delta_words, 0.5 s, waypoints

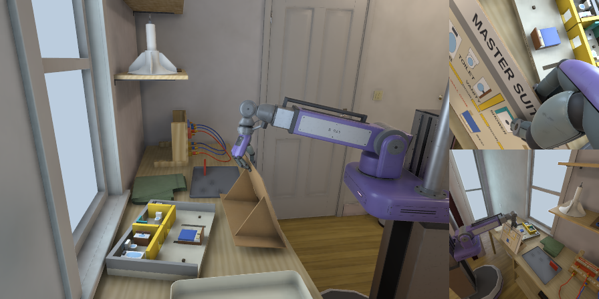R 110 404 1042, 46 87 18, -73 48 -49, 0, tips 15 41 122, 20 58 122, 4 51 124, -12 50 119, -27 55 107. Base. Camera 1471, 0 30 95, 100 -1 0

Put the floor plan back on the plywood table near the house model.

R right 2 down 12 tipaway 0t496511495i501496498m501492496r500500500l499501500 B500500500
